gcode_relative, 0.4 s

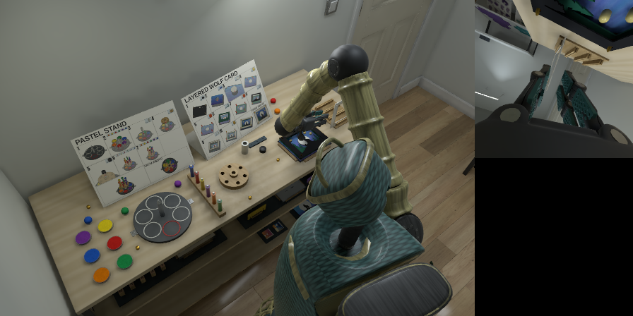R 716 -391 120, 19 -94 -29, 97 23 -12, 24. Base. Camera -258 438 1257, 60 -26 -76, -39 -92 0

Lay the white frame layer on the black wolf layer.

G91 G1 X5.3 Y-31.3 Z-3.9 A-0.1 B-4.6 C-1.3 S24.0
